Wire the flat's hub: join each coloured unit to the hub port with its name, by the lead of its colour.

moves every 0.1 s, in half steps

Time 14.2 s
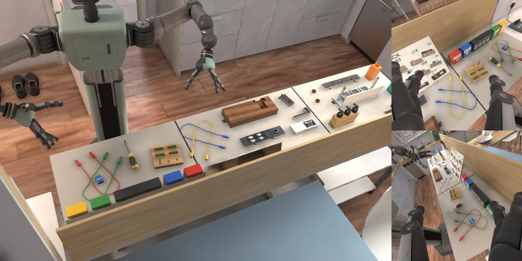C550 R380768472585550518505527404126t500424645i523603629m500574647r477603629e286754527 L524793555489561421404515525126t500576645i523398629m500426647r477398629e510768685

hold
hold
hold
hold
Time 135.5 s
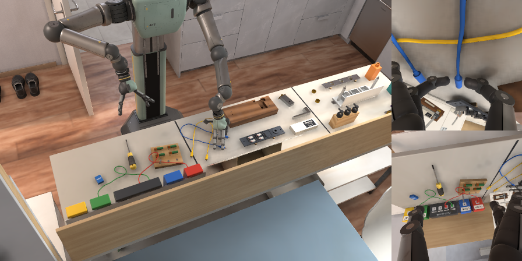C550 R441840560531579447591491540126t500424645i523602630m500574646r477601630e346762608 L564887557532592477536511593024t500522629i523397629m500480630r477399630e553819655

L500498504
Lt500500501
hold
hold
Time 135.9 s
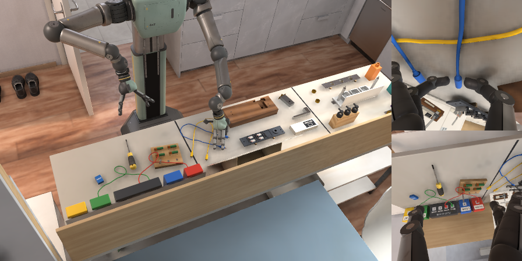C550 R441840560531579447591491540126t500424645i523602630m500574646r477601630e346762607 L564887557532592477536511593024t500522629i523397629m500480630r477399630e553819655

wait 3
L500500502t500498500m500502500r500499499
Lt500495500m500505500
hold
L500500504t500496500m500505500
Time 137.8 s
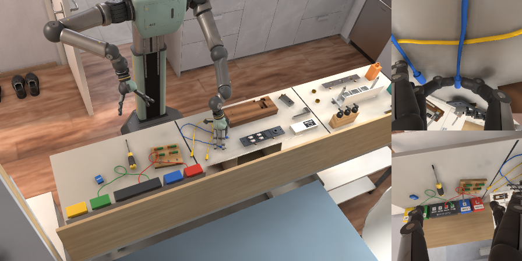C550 R441840560531579447591491540126t500424645i523602630m500574646r477601630e346762608 L564887557531592477536511593009t500516629i523406636m500489630r477408638e553820655

L502482504t500490494i500505503m500514491r500499499
L500462502t500485490i500506504m500522484
L497430494t500487492i500507504m500519487r500501500
L497404488t500491495i500507504m500514492r500501501
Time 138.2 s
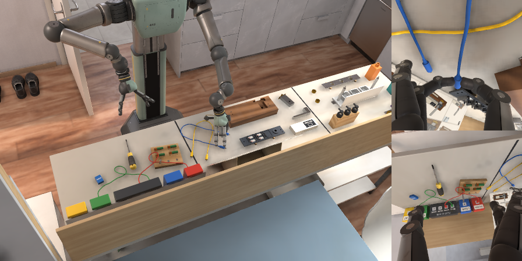C550 R441840560531579447591491540126t500424645i523602630m500574646r477601630e346762608 L564876556531592477536511593008t500515629i523413641m500490630r477412641e552819654

L493390479500502502500t500490494i500507504m500516491
L488392471498504502500t500487492i500506503m500519488
L485388464494510501500t500488492i500505503m500518488r500499499
L483394460492516501500t500490494i500504502m500514491
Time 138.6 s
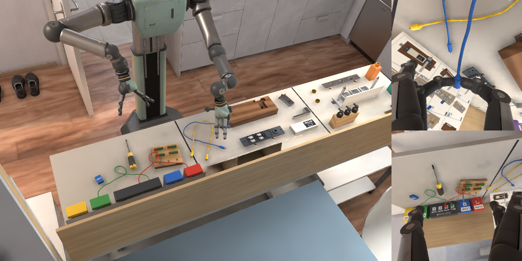C550 R441840560531579447591491540126t500424645i523602630m500574646r477601630e346762608 L561853548529592472542514590008t500515629i523420644m500490630r477413642e548811647

L480398456488520500500i500503501
L474398453482522498500i500501500m500514492
L470400453478522499500i500501500
L466400454473524497500
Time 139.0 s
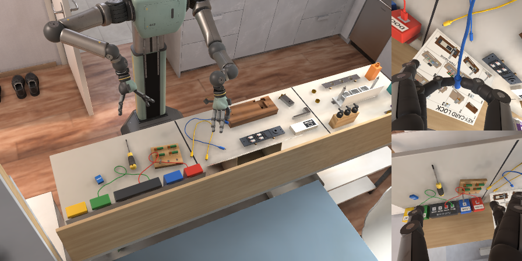C550 R441840560531579447591491540126t500424645i523602630m500574646r477601630e346762607 L555831537524586455556526579008t500515629i523422645m500490630r477416643e547802642

L460402457469526494500
L457404461467526492500
L452406468467526492500
L448402472468528490500r500495497
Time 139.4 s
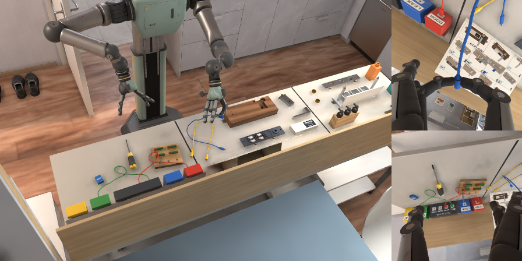C550 R441840560531579447591491540126t500424645i523602630m500574646r477601630e346762608 L544810528517571432572538558008t500515629i523423645m500490630r477416643e550800642

L447404480470530488500t500489493m500515490
L444402489472532485500t500491494m500514491
L441406499476532483500t500490493m500516490
L440404507480532482500t500488492m500519488
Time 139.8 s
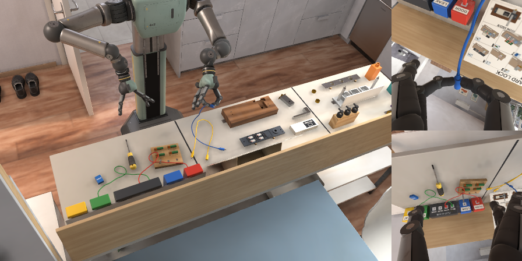C550 R441840560531579447591491540126t500424645i523602630m500574646r477601630e346762608 L531788525507554416587538531007t500515629i523423645m500490630r477412641e553797642

L438402518484534482500t500486490m500521485
L437402526485534480500t500484489m500524482e505462489
L439406532487532479500t500482487m500526479
L442408539488532481500t500480485m500529476
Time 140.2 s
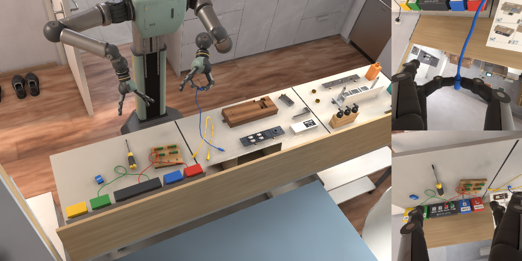C550 R441840560531579447591491540126t500424645i523602630m500574646r477601630e346762608 L517767530493545411597525505007t500515629i523423645m500490630r477412640e554789640

L443410545488530481500
L444410549485528480500t500479485m500530476e505448493
L442412554484524482500e529434504
L443416560482522484500t500481486m500528478e545420519
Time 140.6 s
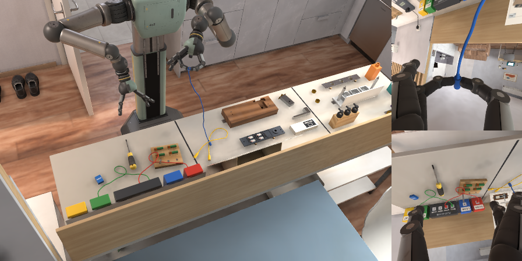C550 R441840560531579447591491540126t500424645i523602630m500574646r477601630e346762607 L505750539482537409598512485007t500514629i523423645m500490631r477412640e556778639

L451426557484516486500t500483488i500501500m500526481e545418521
L458440550489510489500t500481486m500529477e535420524
L469460530494506497500m500528478e518444514
L484480514498502500500t500483488m500526481e507468507
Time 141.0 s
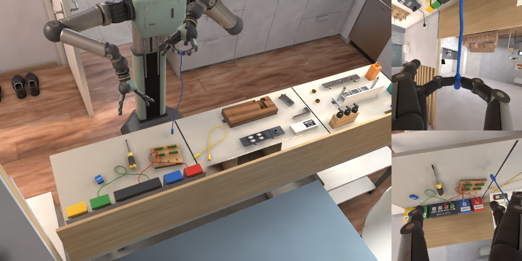C550 R441840560531579447591491540126t500424645i523602630m500574646r477601630e346762607 L495737549477530408597502476007t500514629i523424645m500490631r477412640e564761643

L495492505t500485490m500523484r500501500
L500496504t500489493i500502501m500518489r500502501
Lt500490493i500501501m500516490r500501500
Li500500501r500503502
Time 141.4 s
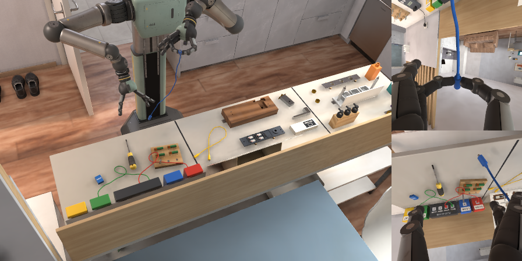C550 R441840560531579447591491540126t500424645i523602630m500574646r477601630e346762607 L495737549477531408597503476007t500514629i523424646m500490631r477414641e564759643

Li500499500r500503502
hold
L501498506i500499499r500501500
hold
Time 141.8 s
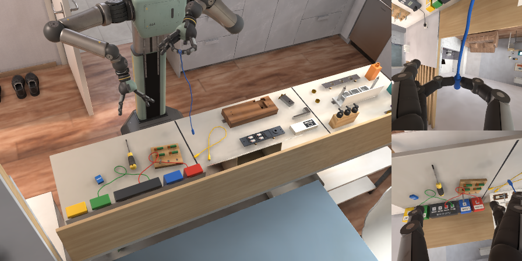C550 R441840560531579447591491540126t500424645i523602630m500574646r477601630e346762607 L495737549477531408597502476007t500514629i523423646m500490631r477417643e564759643

hold
Lr500502501
hold
Lr500504502
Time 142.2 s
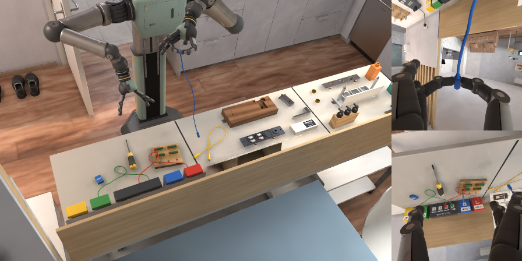C550 R441840560531579447591491540126t500424645i523602630m500574646r477601630e346762607 L495737549477530408597503476007t500514629i523423645m500490631r477418643e564759643

hold
hold
hold
hold
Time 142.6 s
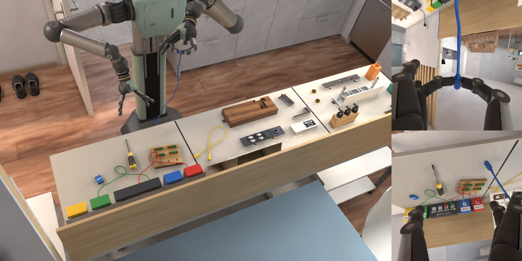C550 R441840560531579447591491540126t500424645i523602630m500574646r477601630e346762607 L495737549477530408597503476007t500514629i523423645m500490631r477420644e564759643

hold
hold
hold
hold
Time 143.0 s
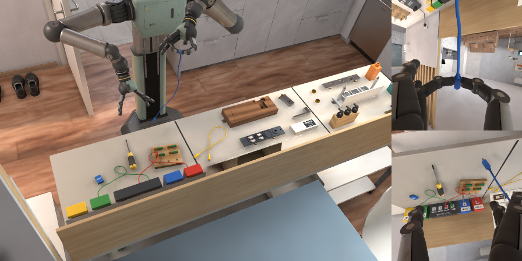C550 R441840560531579447591491540126t500424645i523602630m500574646r477601630e346762607 L495737549477530408597503476007t500514629i523423645m500490631r477420644e564759643

hold
hold
hold
hold
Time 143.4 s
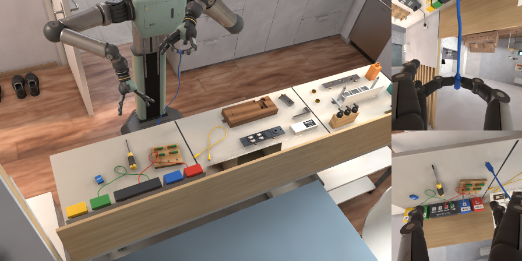C550 R441840560531579447591491540126t500424645i523602630m500574646r477601630e346762607 L495737549477530408597503476007t500514629i523423645m500490631r477420644e564759643

hold
hold
hold
hold
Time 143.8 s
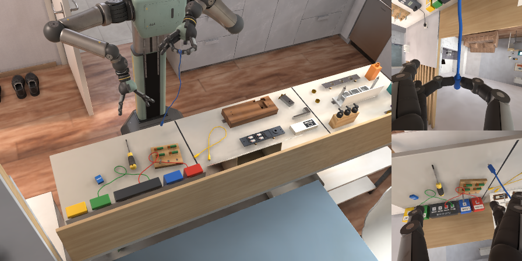C550 R441840560531579447591491540126t500424645i523602630m500574646r477601630e346762607 L495737549477530408597503476007t500514629i523423645m500490631r477420644e564759643

hold
hold
hold
hold
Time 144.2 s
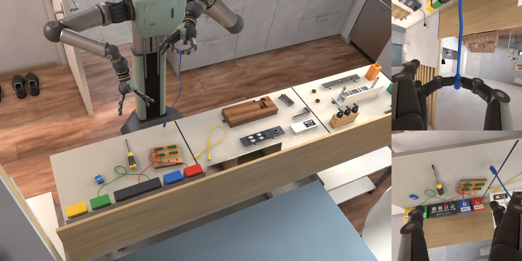C550 R441840560531579447591491540126t500424645i523602630m500574646r477601630e346762607 L495737549477530408597503476007t500514629i523423645m500490631r477420644e564759643

hold
hold
hold
hold
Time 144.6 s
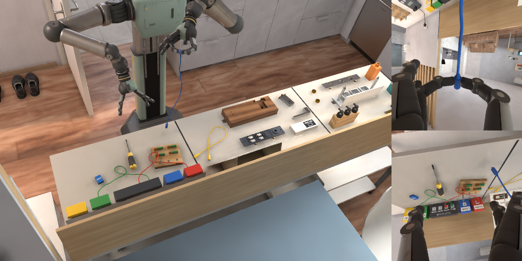C550 R441840560531579447591491540126t500424645i523602630m500574646r477601630e346762607 L495737549477530408597503476007t500514629i523423645m500490631r477420644e564759643

hold
hold
hold
hold
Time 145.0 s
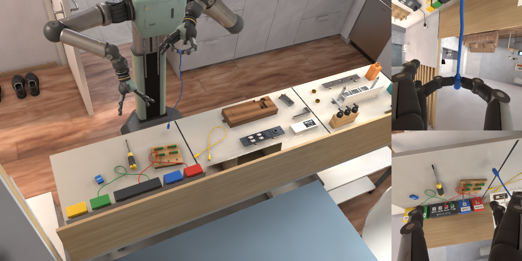C550 R441840560531579447591491540126t500424645i523602630m500574646r477601630e346762607 L495737549477530408597503476007t500514629i523423645m500490631r477420645e564759643

hold
hold
hold
hold
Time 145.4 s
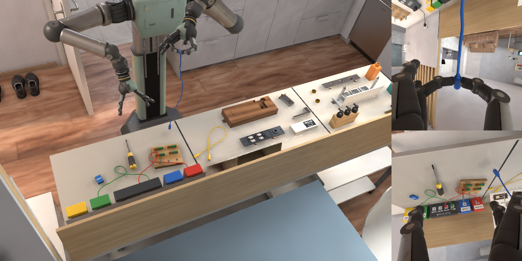C550 R441840560531579447591491540126t500424645i523602630m500574646r477601630e346762607 L495737549477530408597503476007t500514629i523423645m500490631r477420644e564759643

hold
hold
hold
hold
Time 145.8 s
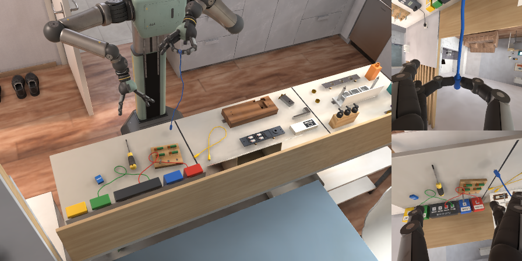C550 R441840560531579447591491540126t500424645i523602630m500574646r477601630e346762607 L495737549477530408597503476007t500514629i523423645m500490631r477420644e564759643

hold
hold
hold
hold
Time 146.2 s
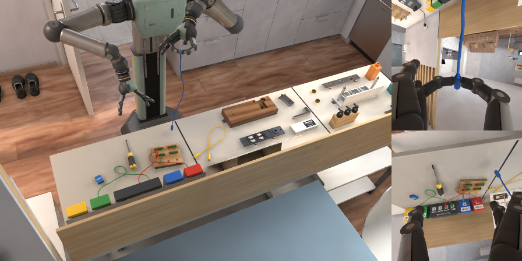C550 R441840560531579447591491540126t500424645i523602630m500574646r477601630e346762607 L495737549477530408597503476007t500514629i523423645m500490631r477420644e564759643

hold
hold
hold
hold
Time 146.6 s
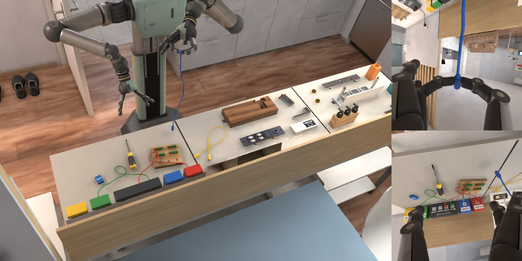C550 R441840560531579447591491540126t500424645i523602630m500574646r477601630e346762607 L495737549477530408597503476007t500514629i523423645m500490631r477420644e564759643

hold
hold
hold
hold
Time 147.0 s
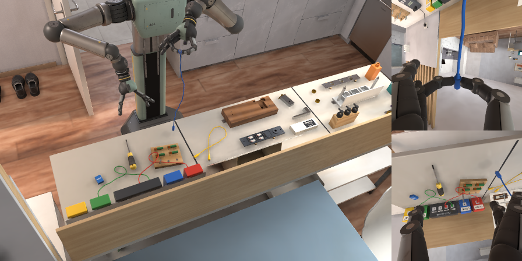C550 R441840560531579447591491540126t500424645i523602630m500574646r477601630e346762607 L495737549477530408597503476007t500514629i523423645m500490631r477420644e564759643

hold
hold
hold
hold
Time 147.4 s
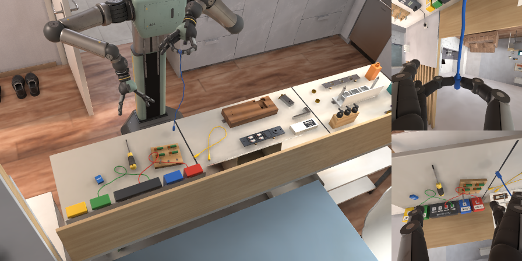C550 R441840560531579447591491540126t500424645i523602630m500574646r477601630e346762607 L495737549477530408597503476007t500514629i523423645m500490631r477420644e564759643

hold
hold
hold
hold
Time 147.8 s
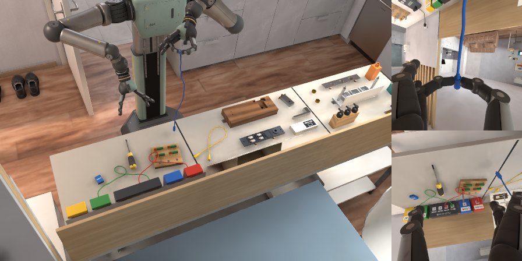C550 R441840560531579447591491540126t500424645i523602630m500574646r477601630e346762607 L495737549477530408597503476007t500514629i523423645m500490631r477420644e564759643

hold
hold
hold
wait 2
L508512513e515502510
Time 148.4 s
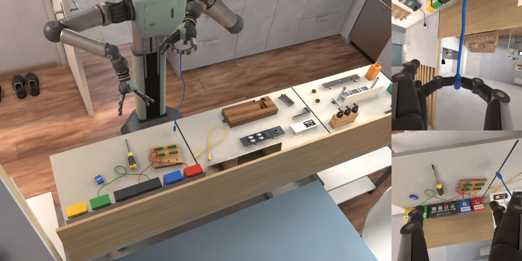C550 R441840560531579447591491540126t500424645i523602630m500574646r477601630e346762607 L495737549477530408597503476007t500514629i523423645m500490631r477420645e564759643

L515530524e533508522
L529552539e546532531
L538572550e555554539
L545584555e555570550
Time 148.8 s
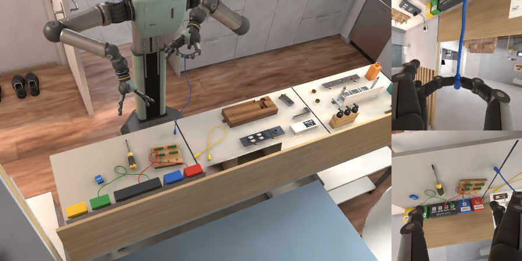C550 R441840560531579447591491540126t500424645i523602630m500574646r477601630e346762607 L502750558477530407597503477007t500514629i523423645m500490631r477420645e573766650

L549590556r500501500
L551588556t500489493m500518489
L553590556m500517489r500502501
L555588556m500516490
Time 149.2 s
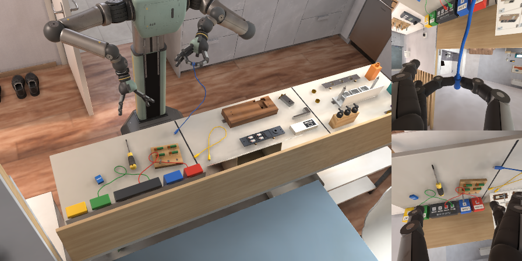C550 R441840560531579447591491540126t500424645i523602630m500574646r477601630e346762608 L513770569477530408597503477007t500515629i523423645m500490631r477422645e586783665

L557588555e539584600
L561586553
L563584551
L567584550506502499500
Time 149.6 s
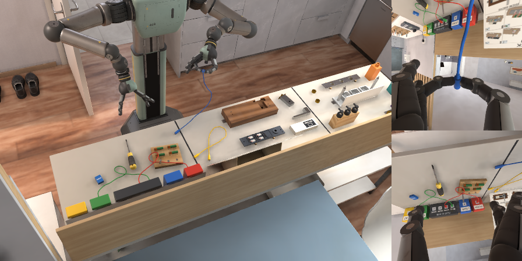C550 R441840560531579447591491540126t500424645i523602630m500574646r477601630e346762608 L525787579477530408597503477007t500514629i523423645m500490631r477422646e594798690

L568580548512502499500
L570576546518500498500
L574574541526500497500
L580572540536500496500
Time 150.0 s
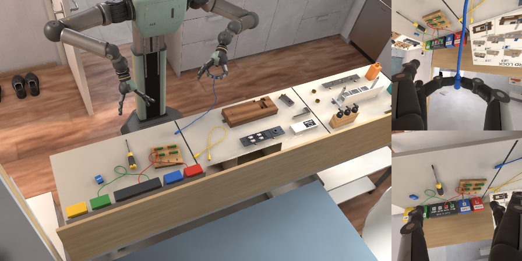C550 R441840560531579447591491540126t500424645i523602630m500574646r477601630e346762607 L543807589477546414597504476007t500514629i523423645m500490631r477422646e599797710

L581564538540500495500m500518489
L577556535538500495500t500487491m500521486
L564544530532500496500t500485490m500523483
L545528523520500498500t500483488m500526480
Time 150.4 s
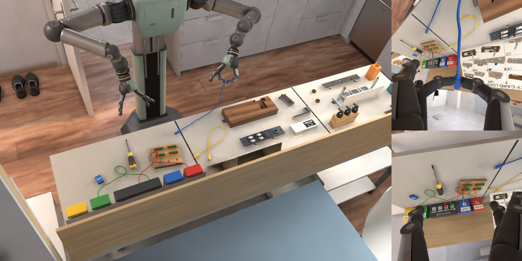C550 R441840560531579447591491540126t500424645i523602630m500574646r477601630e346762607 L559819596479567429597507478007t500514629i523423645m500490631r477422646e601790714

L522512513t500481486m500528477
L507504509t500484489i500501501m500525482r500501500
Lt500487492i500504502m500520487r500503501
Lt500490494i500503501m500516490
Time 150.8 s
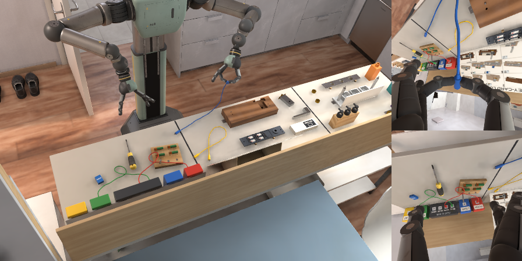C550 R441840560531579447591491540126t500424645i523602630m500574646r477601630e346762607 L560820597479568429597507478007t500514629i523425646m500490631r477424646e601789716

Li500501500r500501500
Li500498499r500499499
hold
L498498500
hold
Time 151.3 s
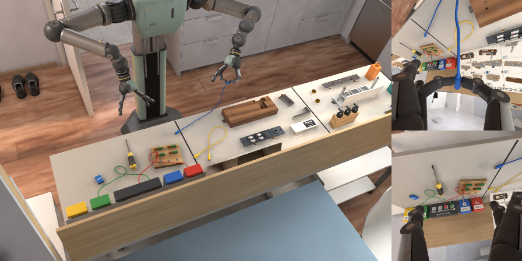C550 R441840560531579447591491540126t500424645i523602630m500574646r477601630e346762607 L560820597479568429597507478007t500515629i523424646m500490631r477424646e601790715

hold
hold
R498486502500504500500t500504500i500501499m500496500
R500472502500506498500t500507500m500493500
R519460506491510491500t500510500m500490500
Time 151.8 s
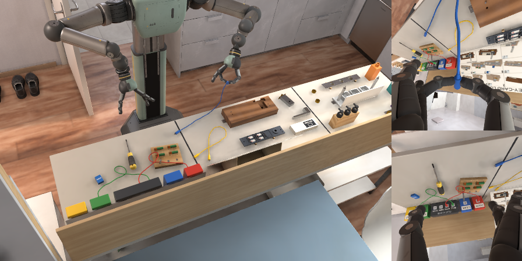C550 R441837560530579446592490537124t500428645i523601631m500570647r477601630e347761607 L560820597479568429597507478007t500515629i523424646m500490631r477424645e601790715

R539456507480516486500t500510500m500490500
R549468508470514486500t500509500m500490500
R549490508468510484500t500508500m500489500
R552506510468508484500t500506500m500489500
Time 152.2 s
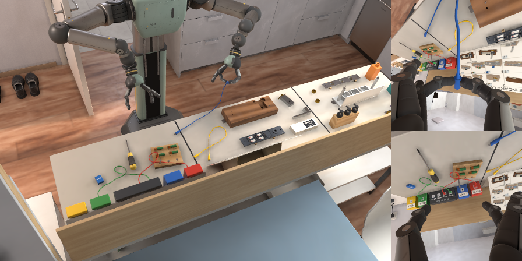C550 R449831561531566432594488531103t500438646i523601631m500558647r477601630e356760599 L560820597479568429597507478007t500515629i523424646m500490631r477424645e601790715

R554512511472508483500t500506499m500489500e567520453
R546514510480508486500t500507499m500489497e563524460
R535512508487508490500t500508499m500488492e549534470
R529510506493506491500t500508499m500489488e530550482
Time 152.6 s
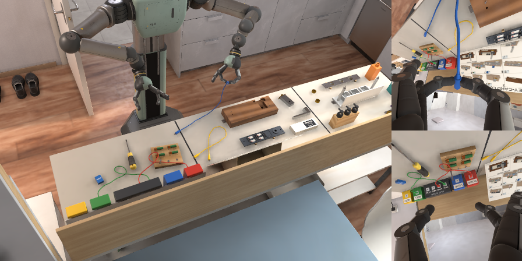C550 R461834562532548418595482527078t500446645i523601631m500542644r477601630e368766591 L561820597479568429597507478007t500515629i523424646m500490631r477424645e601789715

R523508505497504492500t500509499m500490487e515566494
R521506505499504494500t500509496m500490491e506572501
R519506504500504496500t500510493m500490496e505570507
R517506506501504496500t500509490m500490499e503560510
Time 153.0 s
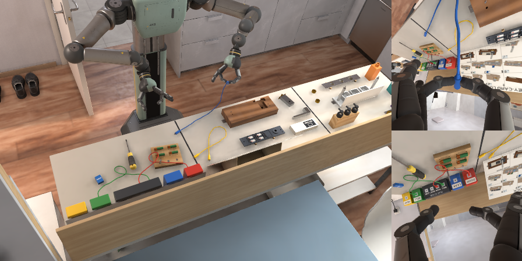C550 R465836562531546417595478524054t500457642i523601631m500529631r477601630e369782591 L560820597479567429597507478007t500515629i523424646m500490631r477424645e601790715

R517506506501504496500t500510487m500495499e501554512
R515504504504504498500t500510490m500495499e500554514
R515504504504504498500t500509494m500496500e502556518
R515504506504506498500t500507498m500497500e502554518
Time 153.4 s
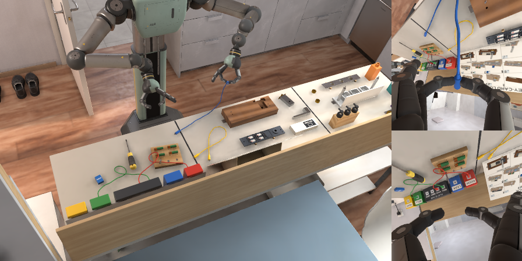C550 R468838562530547417595476520036t500468629i523601631m500522630r477601630e369795595 L560820597479568429597507478007t500515629i523424646m500490631r477424645e601790715

R517506504505506495500t500506500e505562524
R523510503509506495500t500507501e513584537
R527512503514508496500t500504500i500501499m500495498r500500499e520606550
R527516503516512496500t500501500i500502498m500499500r500501499e537610558
